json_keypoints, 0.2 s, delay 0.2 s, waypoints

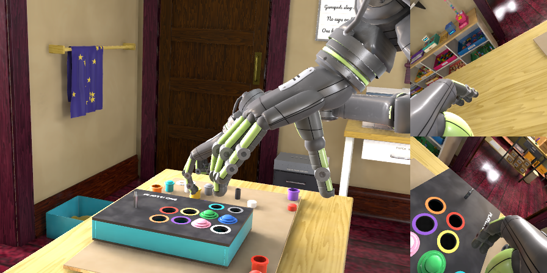R 529 -235 104, 0 1 -100, 98 -19 -1, 38, tips 15 20 124, 24 73 125, 6 73 125, -10 40 66, -22 40 58. L 422 266 294, 0 0 -100, -100 0 0, 96, tips 15 12 123, 21 -106 124, 4 -106 125, -13 -107 122, -28 -104 102. Base. Camera 469 773 461, 6 -97 -23, -100 -8 5
{"right": {"points": [529.3, -235.9, 224.1, 500.3, -229.3, 104.3, 557.1, -240.1, 103.9], "thumb": [14.9, 20.1, 124.4], "index": [24.0, 72.8, 125.3], "middle": [6.0, 73.0, 125.4], "ring": [-9.8, 40.4, 65.7], "little": [-21.8, 40.0, 58.5]}, "left": {"points": [421.8, 266.7, 413.6, 363.7, 266.4, 293.6, 479.7, 266.5, 293.6], "thumb": [15.1, 12.0, 123.1], "index": [21.1, -105.7, 124.2], "middle": [4.0, -106.2, 125.3], "ring": [-12.5, -106.9, 121.5], "little": [-28.1, -104.4, 102.2]}, "base": [0.0, 0.0, 0.000]}

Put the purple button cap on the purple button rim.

{"right": {"points": [532.8, -327.9, 197.9, 504.6, -318.2, 78.1, 560.0, -334.9, 77.7], "thumb": [14.8, 20.5, 123.9], "index": [24.0, 72.9, 125.2], "middle": [6.0, 73.1, 125.4], "ring": [-9.8, 40.4, 65.5], "little": [-20.8, 39.0, 59.5]}, "left": {"points": [423.0, 267.4, 412.5, 364.8, 267.2, 292.6, 480.8, 267.3, 292.4]}, "base": [0.2, 0.3, 0.001]}
